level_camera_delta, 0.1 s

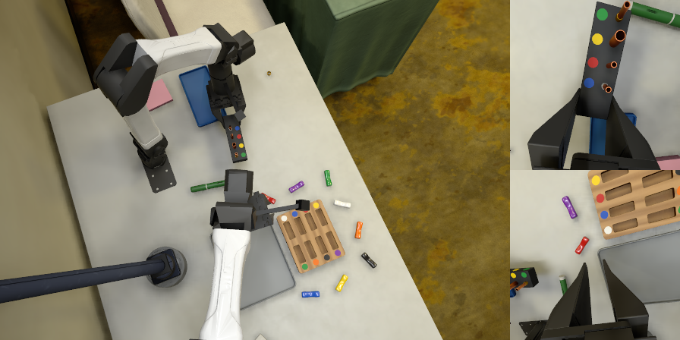R 31 943 173, 18 97 19, 30 13 -95, 23. L -68 994 418, 8 95 -31, -97 0 -23, 40. Camera 1061, 0 96 28, 100 0 0

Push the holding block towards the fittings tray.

R502502490498500500500 L476500533499496500490
